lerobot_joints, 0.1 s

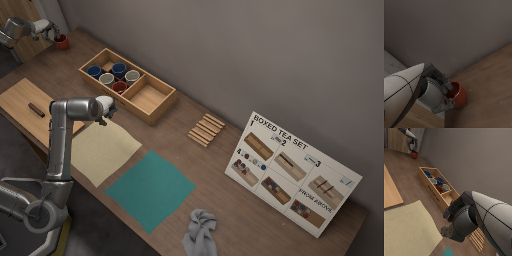R joints 38 72 -10 116 85 -82 9, 600 -369 223, 0 0 -100, 82 58 0, 21, tips 16 32 134, 25 69 135, 7 69 135, -11 43 71. L joints 85 70 -107 111 31 -60 109, 720 329 87, 20 7 -98, -92 -33 -21, 20, tips 16 -32 134, 26 -69 136, 7 -69 135, -11 -44 71. Torso joints 634. Base. Camera 342 -1182 1300, 36 43 -83, 75 -66 -2
{"right_j1.pos": 37.7, "right_j2.pos": 71.5, "right_j3.pos": -10.0, "right_j4.pos": 116.5, "right_j5.pos": 84.8, "right_j6.pos": -82.4, "right_j7.pos": 9.0, "right_grip.pos": 20, "right_thumb_x.pos": 15.6, "right_thumb_y.pos": 32.3, "right_thumb_z.pos": 133.9, "right_index_x.pos": 25.5, "right_index_y.pos": 69.3, "right_index_z.pos": 135.3, "right_middle_x.pos": 7.2, "right_middle_y.pos": 68.8, "right_middle_z.pos": 134.8, "right_ring_x.pos": -10.6, "right_ring_y.pos": 43.3, "right_ring_z.pos": 71.2, "left_j1.pos": 85.2, "left_j2.pos": 70.0, "left_j3.pos": -106.6, "left_j4.pos": 111.5, "left_j5.pos": 30.7, "left_j6.pos": -59.7, "left_j7.pos": 109.1, "left_grip.pos": 20, "left_thumb_x.pos": 15.6, "left_thumb_y.pos": -32.5, "left_thumb_z.pos": 134.3, "left_index_x.pos": 26.0, "left_index_y.pos": -69.0, "left_index_z.pos": 135.6, "left_middle_x.pos": 7.4, "left_middle_y.pos": -69.2, "left_middle_z.pos": 135.1, "left_ring_x.pos": -10.7, "left_ring_y.pos": -43.8, "left_ring_z.pos": 71.3, "t1.pos": 634.0, "forward.pos": 0.0, "left.pos": 0.0, "turn_left.pos": 0.0}

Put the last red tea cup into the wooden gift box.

{"right_j1.pos": 37.7, "right_j2.pos": 71.5, "right_j3.pos": -10.0, "right_j4.pos": 116.5, "right_j5.pos": 84.8, "right_j6.pos": -82.4, "right_j7.pos": 9.0, "right_grip.pos": 20, "right_thumb_x.pos": 15.7, "right_thumb_y.pos": 31.8, "right_thumb_z.pos": 134.0, "right_index_x.pos": 25.5, "right_index_y.pos": 69.1, "right_index_z.pos": 135.3, "right_middle_x.pos": 7.2, "right_middle_y.pos": 68.8, "right_middle_z.pos": 134.8, "right_ring_x.pos": -10.6, "right_ring_y.pos": 43.3, "right_ring_z.pos": 71.3, "left_j1.pos": 84.8, "left_j2.pos": 69.8, "left_j3.pos": -106.5, "left_j4.pos": 111.4, "left_j5.pos": 30.3, "left_j6.pos": -59.8, "left_j7.pos": 109.3, "left_grip.pos": 20, "left_thumb_x.pos": 15.4, "left_thumb_y.pos": -32.5, "left_thumb_z.pos": 134.3, "left_index_x.pos": 26.0, "left_index_y.pos": -69.0, "left_index_z.pos": 135.6, "left_middle_x.pos": 7.4, "left_middle_y.pos": -69.3, "left_middle_z.pos": 135.1, "left_ring_x.pos": -10.7, "left_ring_y.pos": -43.8, "left_ring_z.pos": 71.4, "t1.pos": 634.0, "forward.pos": 0.0, "left.pos": 0.0, "turn_left.pos": 0.0}
